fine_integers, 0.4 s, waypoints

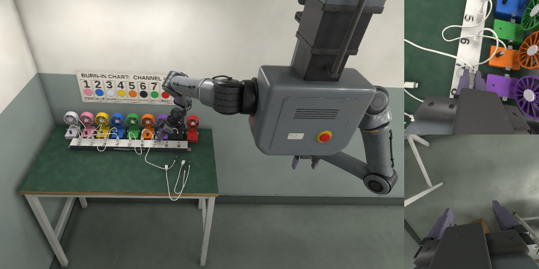R 219 -235 126, 0 0 -100, 0 -100 0, 94. L 496 516 75, 2 53 -85, 100 -4 0, 15. Base. Camera -762 420 1133, 77 -9 -63, -7 -100 7
21851,-23514,12630,31415,-4,10,9400,49625,51567,7484,-19461,-18749,-5488,1479,0,0,0

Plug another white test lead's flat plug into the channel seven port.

21885,-23460,12644,31421,-4,17,9400,49673,51798,7499,-19461,-18754,-5516,0,1,-4,0
